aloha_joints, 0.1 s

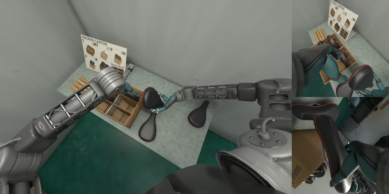R joints 25 72 -75 102 0 51 -62, 388 -191 251, 71 70 6, -67 71 -21, 96, tips 16 -14 122, 21 106 124, 4 109 124, -12 107 122. L joints 74 18 -80 104 62 -87 111, 454 -83 380, -30 -42 -86, -84 -30 44, 73, tips 15 -3 124, 23 -91 126, 6 -91 125, -10 -40 66. Torso joints 457. Base. Head -30 68. Camera 209 -29 895, 32 -19 -93, -50 -86 0
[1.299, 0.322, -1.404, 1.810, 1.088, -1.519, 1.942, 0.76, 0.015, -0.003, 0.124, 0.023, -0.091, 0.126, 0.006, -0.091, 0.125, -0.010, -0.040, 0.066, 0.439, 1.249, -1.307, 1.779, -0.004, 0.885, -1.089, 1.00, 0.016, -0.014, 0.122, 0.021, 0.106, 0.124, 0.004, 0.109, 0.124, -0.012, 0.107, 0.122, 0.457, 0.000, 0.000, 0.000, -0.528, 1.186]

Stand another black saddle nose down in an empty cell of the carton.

[1.289, 0.263, -1.376, 1.792, 1.123, -1.599, 2.116, 0.76, 0.015, -0.003, 0.124, 0.023, -0.091, 0.126, 0.006, -0.091, 0.125, -0.010, -0.040, 0.066, 0.440, 1.249, -1.307, 1.780, -0.005, 0.884, -1.088, 0.96, 0.013, 0.019, 0.124, 0.019, 0.079, 0.129, 0.005, 0.094, 0.126, -0.011, 0.096, 0.124, 0.457, 0.000, 0.000, 0.000, -0.531, 1.186]
